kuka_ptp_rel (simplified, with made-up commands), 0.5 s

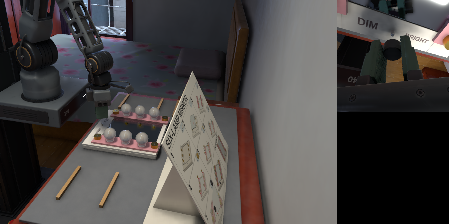R joints 18 11 138 0 31 132, 341 -91 84, -1 0 -100, 51 -86 0, 23. Torso joints 440. Base. Camera 716 -966 599, -13 87 -47, 98 18 6

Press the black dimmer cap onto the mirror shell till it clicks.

PTP_REL {A1 0.03, A2 5.09, A3 0.14, A4 -0.08, A5 -5.22, A6 0.06}
GRIP(14.2)
